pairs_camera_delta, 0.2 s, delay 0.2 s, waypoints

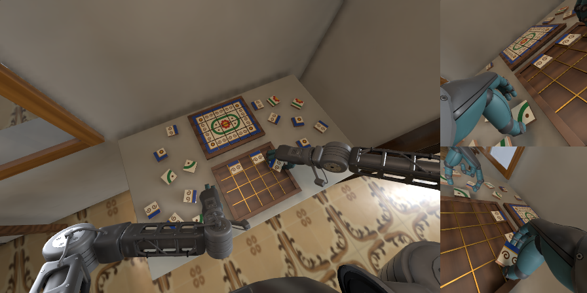R 231 70 699, -8 39 92, -87 -47 12, 46, tips 15 16 124, 23 77 125, 6 77 125, -10 42 58. L -24 210 657, -1 38 93, 31 88 -36, 59, tips 15 -10 124, 24 -84 126, 6 -83 125, -10 -40 66. Base. Head -19 67. Camera 733, 0 -39 -92

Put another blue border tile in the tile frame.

R: position x=-38 y=-6 z=+2 rotation rx=-0.1 ry=+3.8 rz=+11.4 grip=-14 thumb thumb_x=+0 thumb_y=+7 thumb_z=-1 index index_x=+0 index_y=-4 index_z=-1 middle middle_x=+0 middle_y=-4 middle_z=-1 ring ring_x=+0 ring_y=-1 ring_z=+1 | L: position x=-1 y=+3 z=+4 rotation rx=+0.3 ry=-0.4 rz=-0.2 grip=+1 thumb thumb_x=+0 thumb_y=+0 thumb_z=+0 index index_x=+0 index_y=+1 index_z=+0 middle middle_x=+0 middle_y=+0 middle_z=+0 ring ring_x=+0 ring_y=+0 ring_z=+0 | base forward=+0 left=+0 turn_left=+0.0
